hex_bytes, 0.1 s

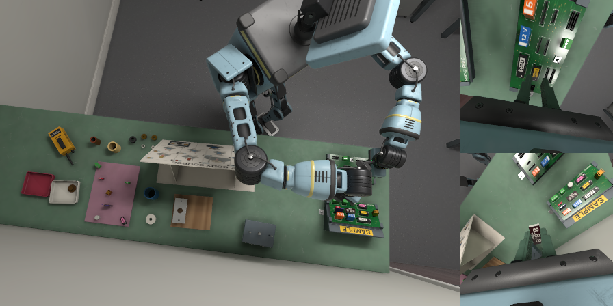R 362 1032 104, -1 100 0, 82 0 -57, 18. L 583 1234 224, 0 100 0, 10 0 100, 20. Base. Camera 1302, 0 97 23, 100 0 0

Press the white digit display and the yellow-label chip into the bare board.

8598177FE8018018A7FEF79385C7588007FF75FD07800800800
